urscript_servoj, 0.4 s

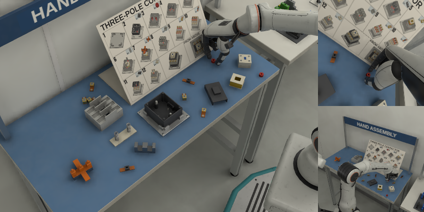R joints 30 -2 123 9 27 -29, 538 -226 22, 0 0 -100, 94 -34 0, 9, tips 22 45 177, 22 88 178, 9 62 106, -14 57 94, -31 56 84. Torso joints 337. Base. Camera 230 835 1115, 28 -55 -79, -89 -45 0
servoj([0.5258, -0.0314, 2.1442, 0.1498, 0.4704, -0.5083])
rq_move(239)
set_thumb([0.022, 0.045, 0.177])
set_index([0.022, 0.088, 0.178])
set_middle([0.009, 0.062, 0.106])
set_ring([-0.014, 0.057, 0.094])
set_little([-0.031, 0.056, 0.084])
set_torso([0.337])
set_base([0.000, 0.000, 0.0000])

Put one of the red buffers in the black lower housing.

servoj([0.5257, -0.0307, 2.1441, 0.1486, 0.4714, -0.5073])
rq_move(254)
set_thumb([0.022, 0.053, 0.177])
set_index([0.023, 0.080, 0.179])
set_little([-0.030, 0.056, 0.084])
set_base([0.000, 0.000, 0.0001])
